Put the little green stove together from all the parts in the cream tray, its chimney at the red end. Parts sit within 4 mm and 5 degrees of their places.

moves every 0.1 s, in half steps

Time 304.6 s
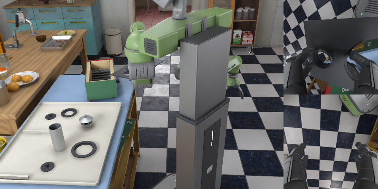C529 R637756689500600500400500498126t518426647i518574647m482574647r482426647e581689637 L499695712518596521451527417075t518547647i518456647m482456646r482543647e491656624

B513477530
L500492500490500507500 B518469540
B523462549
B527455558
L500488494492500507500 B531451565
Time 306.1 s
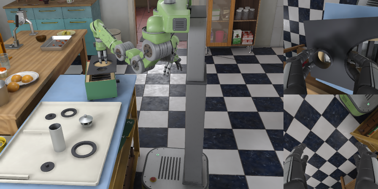C529 R548756802500600499420500439126t518426647i518574647m482574647r482426647e534689725 L423695738502596526509526404075t518547647i518456647m482456646r482542647e469656662

B511480526
B506490514
hold
hold
hold
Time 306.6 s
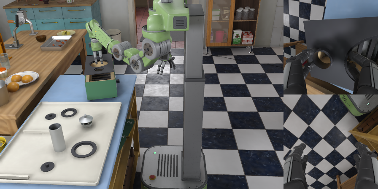C529 R539756807500600499424500436126t518426647i518574647m482574647r482426647e528689731 L417695737500596527513526405075t518547647i518456647m482456646r482542647e466656664

hold
hold
L502492498490500498500
hold
hold
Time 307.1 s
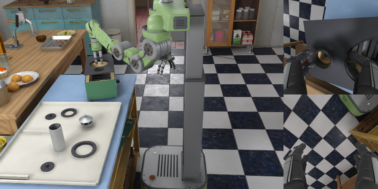C529 R539756807500600499424500436126t518426647i518574647m482574647r482426647e528689731 L417695738500596527514526404075t518547647i518456647m482456646r482542647e466656665

hold
L506492499
L507498508
L506504510
L505506503
